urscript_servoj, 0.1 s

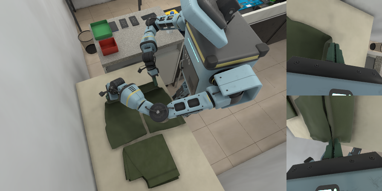R joints 62 46 -83 124 -102 58 -121, 269 -59 113, -17 55 -82, 16 -81 -57, 4. L joints 76 6 -78 61 47 -63 -110, 626 0 133, 49 -16 -86, 14 -96 26, 2. Torso joints 515. Base. Camera 427 531 1041, -5 -48 -88, -99 16 -3
servoj([1.0856, 0.7973, -1.4563, 2.1632, -1.7725, 1.0124, -2.1089]) # right
rq_move(246) # right
servoj([1.3240, 0.1063, -1.3584, 1.0622, 0.8150, -1.0954, -1.9129]) # left
rq_move(250) # left
set_torso([0.515])
set_base([0.000, 0.000, 0.0000])

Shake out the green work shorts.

servoj([1.0831, 0.8048, -1.4542, 2.1646, -1.7689, 1.0056, -2.1189]) # right
rq_move(241) # right
servoj([1.3244, 0.1047, -1.3589, 1.0615, 0.8135, -1.0955, -1.9117]) # left
rq_move(245) # left
set_base([0.004, -0.022, 0.0000])
